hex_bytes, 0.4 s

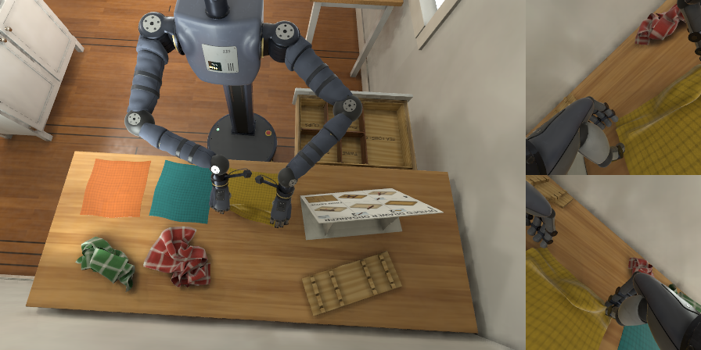R -135 989 182, 0 100 -3, -5 -3 -100, 0, tips 15 40 125, 21 50 126, 3 50 125, -12 47 122, -28 49 110. L 65 1014 150, 0 100 -2, 18 2 98, 39, tips 14 -19 123, 22 -74 126, 3 -74 125, -13 -74 121, -27 -76 109. Base. Camera 1202, 1 95 30, 100 -1 0

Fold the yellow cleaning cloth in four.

800800800800800800FFF80080080080080080080080080080080080080080080084477789380B81788E99E80F7F78117F08127F480C801801800800800800800800800800800
